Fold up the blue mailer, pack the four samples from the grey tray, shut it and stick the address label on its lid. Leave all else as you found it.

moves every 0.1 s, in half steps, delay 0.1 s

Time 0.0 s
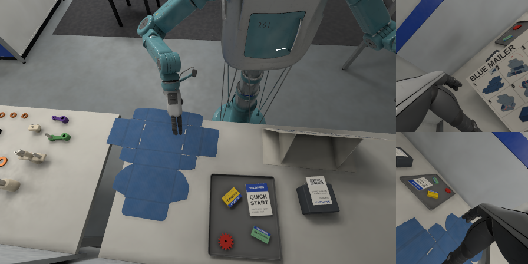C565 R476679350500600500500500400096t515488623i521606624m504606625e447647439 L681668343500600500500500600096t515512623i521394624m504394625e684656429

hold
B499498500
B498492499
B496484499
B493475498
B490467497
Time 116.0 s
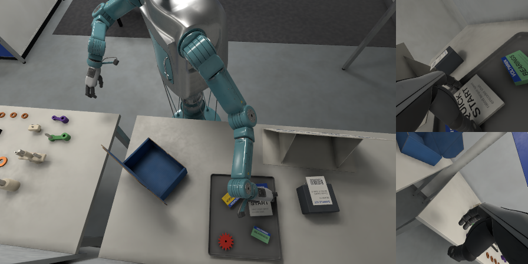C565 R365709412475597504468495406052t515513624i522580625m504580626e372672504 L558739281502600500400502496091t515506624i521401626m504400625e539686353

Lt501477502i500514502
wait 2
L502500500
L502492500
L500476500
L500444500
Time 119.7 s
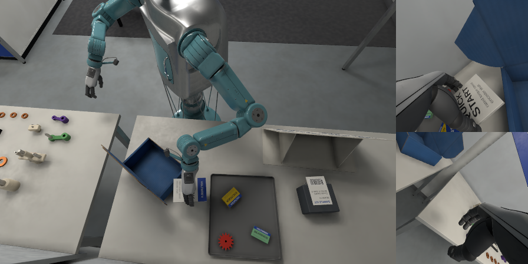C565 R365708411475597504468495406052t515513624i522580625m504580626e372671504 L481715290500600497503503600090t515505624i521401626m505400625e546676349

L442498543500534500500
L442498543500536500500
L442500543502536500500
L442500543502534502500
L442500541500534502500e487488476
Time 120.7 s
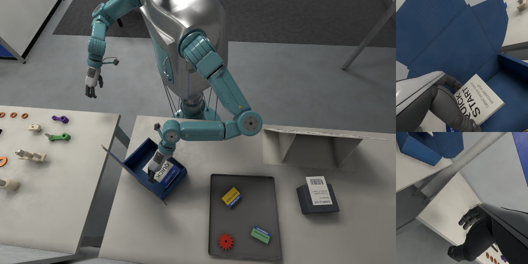C565 R365708412475597504468495406052t515513624i522580625m504580626e372672504 L450715312499600498562503579090t515505624i521401626m505400625e539672339

L487500508500508500500
hold
hold
hold
hold
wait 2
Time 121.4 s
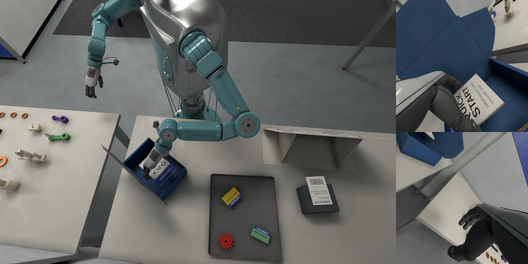C565 R365708412475597504468495406052t515513624i522580625m504580626e372672504 L448715313499600498564503576090t515505624i521401626m505400625e538672338

hold
L498538500
L496576499
L496594499
L498590500
L498570502t502477502m499507501
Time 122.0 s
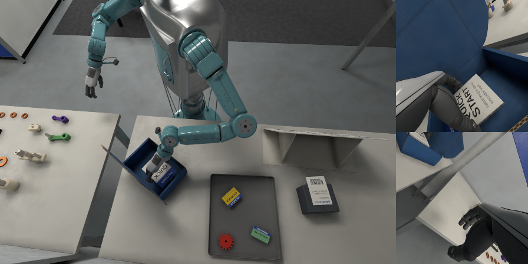C565 R365709412475597504468495406052t515513624i522580625m504580626e372672504 L447730312499600498564502576090t515505624i521401626m505400625e537678341

L500546502t501483502i499511502m499505501
L500522500t500494501i500504501m500502500
Lt500501500i500499500m501500500
L500500500t500501500i500499500m501499500
Lt500502500i500498500m500498500
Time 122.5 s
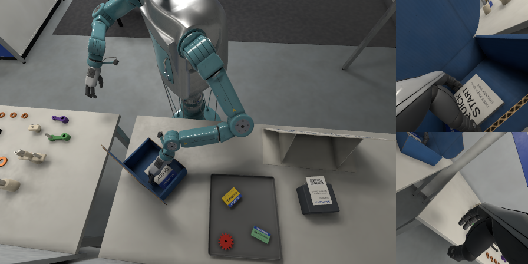C565 R365708412475597504468495406052t515513624i522580625m504580626e372672504 L447739312499600498565503576093t515507624i521399625m504399626e536683345

Lt500502500i500498500m500497500
Lt500505499i500496499m500495500
hold
hold
Lt500501500
hold
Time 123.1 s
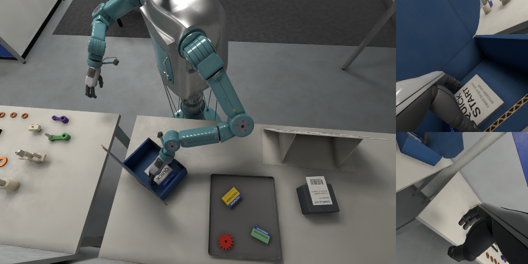C565 R365708412475597504468495406052t515513624i522580625m504580626e372672504 L447739313499600498564503576096t515513623i521395624m505394626e536683345

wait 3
L500494500
L500462500e504478484
L502428500e508462473
L502408502e508456469
L502410502
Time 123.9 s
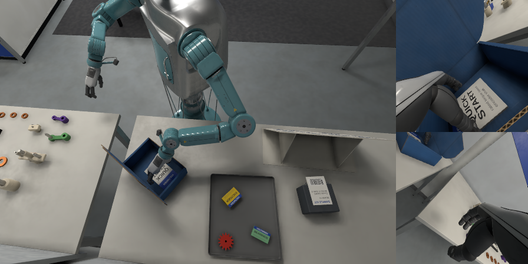C565 R365708412475597504468495406052t515513624i522580625m504580626e372671504 L448729313498600498564503576096t515512623i521395624m505394626e537677341

L502428502
L502450502
L502474502
hold
hold
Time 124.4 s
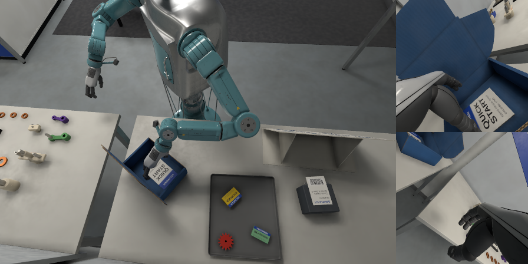C565 R365709412475597504468495406052t515513624i522580625m504580626e372671504 L448714313498600498564503576096t515512623i521395624m505394626e538672338

hold
L527500479500484500500t500493502i500505501m499505500
L554500461500470500500t500487502i500511501m499511500
L567500453500464500500t500487501i500512500m500511499
L565500450500464500500t500490500i500504500m500510500
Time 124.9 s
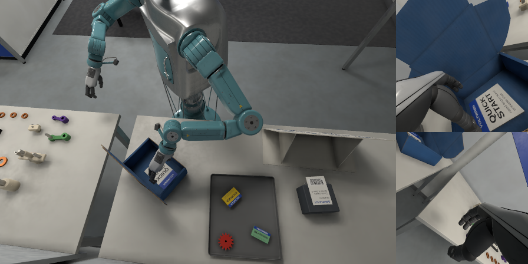C565 R365708412475597504468495405052t515513624i522580625m504580626e372671504 L455714308498600498553503584088t515505625i521403626m504401626e541672340

L565500450500464500500i500504500m500505500
L565500450500464498500t501506499m500501500
L567502451498464498500t500501500i500508500m500502500e514504518
L565500452498464500500t500502499i500501500m500501500e512504516
L565500452500464500500t500499499e508504513
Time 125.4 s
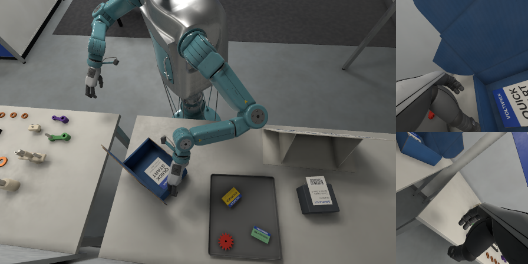C565 R365709412475597504468495405052t515513624i522580625m504580626e372672504 L473715295499600498523502597076t515501626i521411626m504408625e546675347

L565500454500462500500
L575508468500462498500t500499500
L583512481498462498500t500494501i500504500m500503500
L586516489498460498500t500498500i500499500m500501500
L586516491500460500500t500496500i500503500m500502500
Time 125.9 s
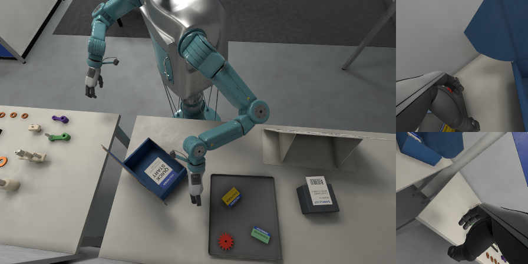C565 R365708412475597504468495406052t515513624i522580625m504580626e372672504 L495716286500600497485503599071t515496625i521411626m504410625e550678355

L586516491500460500500t500501499i500498500m500499500e514508532
L588516490500460498500e513504526
L586516489500460498500e509506523
L586514489500460498500
L586514491500460500500i500499500
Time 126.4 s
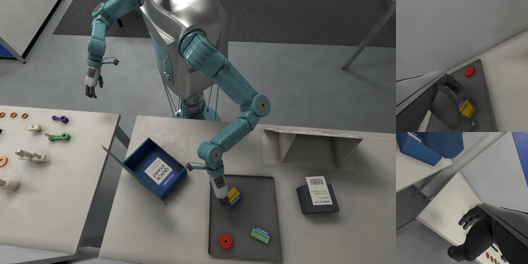C565 R365708412475597504468495406052t515513624i522580625m504580626e372672504 L515720284501600498454502589073t515497624i521410626m504409625e552680362

L580514491498464500500
L551510495498478498500
L518504498
hold
L498500500500500500500
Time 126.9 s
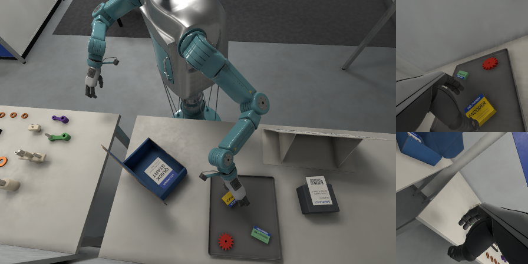C565 R365709412475597504468495406052t515513624i522580625m504580626e372672504 L529723283502600498436503577073t515497624i521409626m504409625e552682365

L500504500t500501500i500499500m500499500
L500526498500498500500
L502550498500496500500e492510501
L500554498500496500500
L500544498
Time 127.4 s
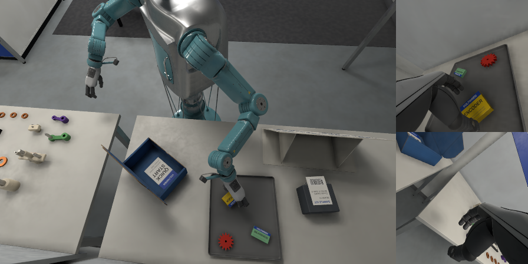C565 R365709412475597504468495405052t515513624i522580625m504580626e372672504 L529731283502600498435503576075t515498624i521408626m504408625e551684365

L500538500
L500534500
L500522500
L500508500
hold
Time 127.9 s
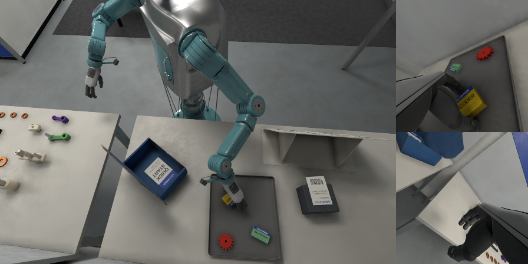C565 R365708412475597504468495406052t515513624i522580625m504580626e372672504 L529738283502600498435503576075t515498624i521408626m504408625e549686366

Lt500496500i500502500m500503500
Lt500491500i500507500m500508500
Lt500487500i500511500m500512500
Lt500488500i500511500m500512500
Lt500489500i500511500m500512500
Lt500490500i500512500m500512500
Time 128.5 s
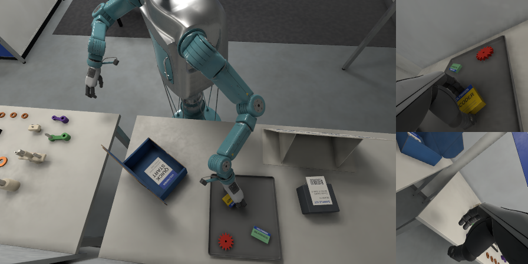C565 R365708412475597504468495406052t515513624i522580625m504580626e372672504 L529738283502600498435503576049t515485624i521421626m504421626e549686366

Lt500502500i500506500m500501500
Lt500494499i500503499m500502498
Lt501484498i500506499m500503498
Lt501477496i499509498m500505498
Lt501479497m500506499
Lt501479496i499513497m500509498
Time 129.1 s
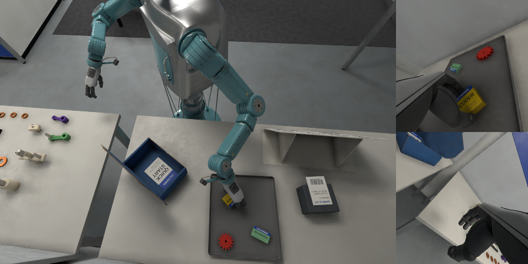C565 R365708412475597504468495406052t515513624i522580625m504580626e372672504 L529738283502600498435503576047t515484624i521423626m504422625e549686366

L500500500
hold
L500498500i500513498
L500488500
L500474500
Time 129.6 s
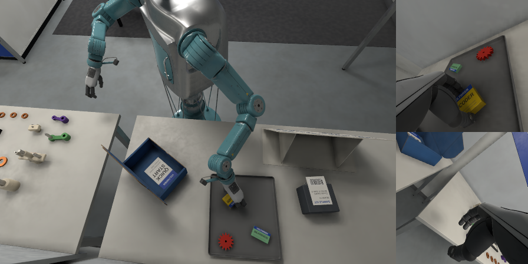C565 R365708412475597504468495406052t515513624i522580625m504580626e372672504 L529737283502600498435503576047t515484624i521423625m504423625e549686366

L500444500
L500424500e516476488
L500444500
hold
L500498500
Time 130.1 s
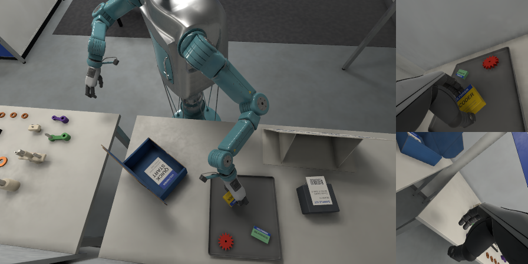C565 R365708412475597504468495406052t515513624i522580625m504580626e372671504 L529725283502600498435503576047t515484624i521423625m504423625e552682365

hold
L494498501500502500500
L465492503500516500500
L435484505500530500500
L418478507500538500500
L416478509500540500500e501486478
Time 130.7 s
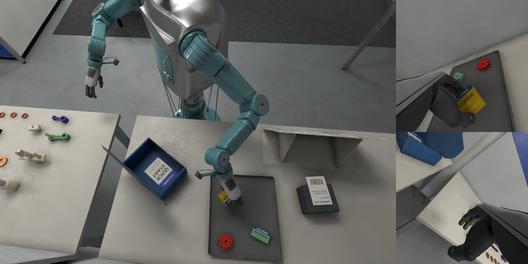C565 R365708412475597504468495406052t515513624i522580625m504580626e372671504 L522723283502600498443503582047t515484624i521423625m504423625e552682364

L418480509500540500500
L418478507502538500500
L416478507502538502500
L416478509500540502500
L418478509500540500500
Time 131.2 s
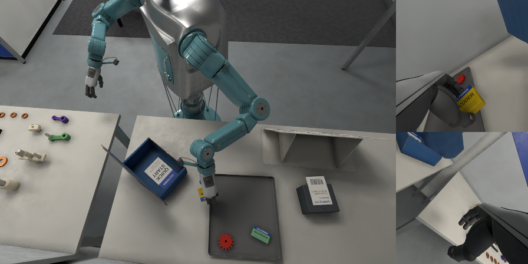C565 R365708411475597504468495406052t515513624i522580625m504580626e372672504 L498717285501600498479502598047t515484624i521423625m504423625e550678355

L418480511500538500500e487480462
L416488527500538500500e488482468
L415494547500538502500e489490476
L416498557502538502500e487494478
L415500559502538500500e481494473
